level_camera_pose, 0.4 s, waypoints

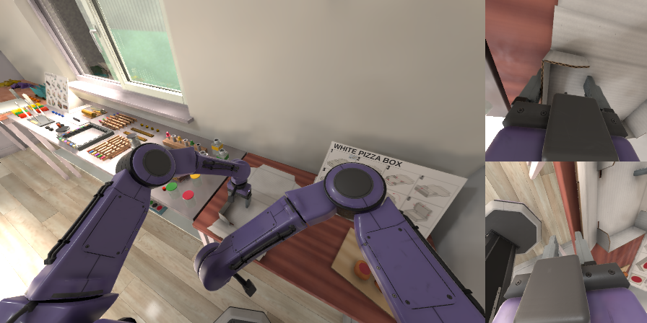R -21 619 186, 21 92 34, 46 -40 79, 35. L -13 652 442, 1 100 0, 87 -1 -49, 77. Base. Camera 667, 0 67 74, 100 0 0
R495655297521592534546460579035 L497663360501600500587499451077 B500500500

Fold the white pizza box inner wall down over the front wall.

R500645307522590537545457578047 L497667361498600501587502451077 B500500501
